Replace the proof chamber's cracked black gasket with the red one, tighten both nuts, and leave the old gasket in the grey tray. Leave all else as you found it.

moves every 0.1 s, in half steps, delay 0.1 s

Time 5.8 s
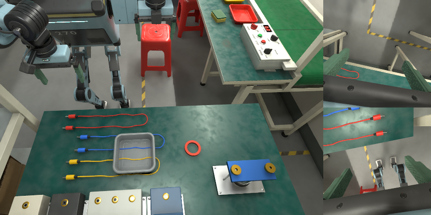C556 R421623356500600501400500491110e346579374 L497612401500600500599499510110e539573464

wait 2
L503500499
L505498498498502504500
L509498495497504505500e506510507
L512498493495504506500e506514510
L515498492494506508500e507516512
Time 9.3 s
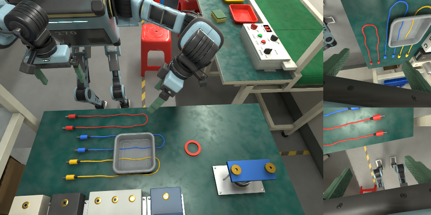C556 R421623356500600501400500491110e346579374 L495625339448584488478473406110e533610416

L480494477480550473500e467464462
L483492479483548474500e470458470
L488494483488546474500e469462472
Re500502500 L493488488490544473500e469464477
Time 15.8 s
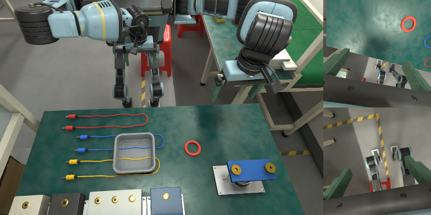C556 R480652410500600501400500491110e410585378 L556615335500600500401500487110e577584405

B533506502
B546509502
B554511502
B559511503
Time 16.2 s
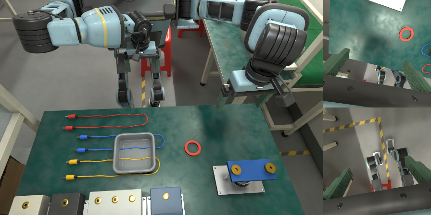C556 R484652398500600501400500491110e414585365 L560615324500600500401500487110e580584393

B560511504
B556511503
B551510503
B542508502
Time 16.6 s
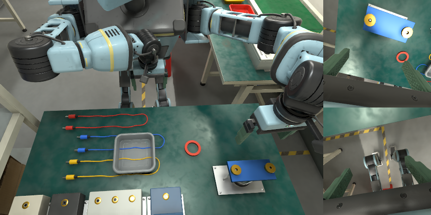C556 R492653372500600501401500490110e422585340 L569615299500600500401500486110e589584369

B531506502
B517503501
hold
hold
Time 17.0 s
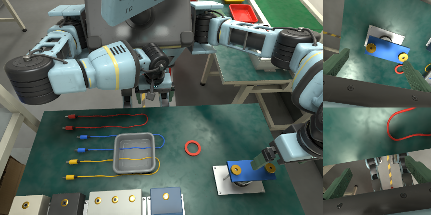C556 R497653358500600501401500489110e427585326 L574615285500600501401500485110e593584356

hold
hold
hold
hold
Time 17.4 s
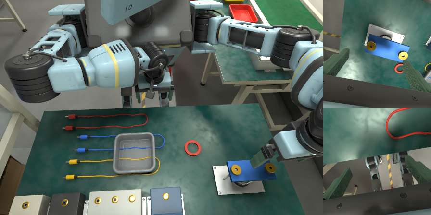C556 R496652359500600501401500489110e427585326 L574615286500600500401500485110e593584357

hold
hold
hold
L504510500500502500479
L508520502500504500460
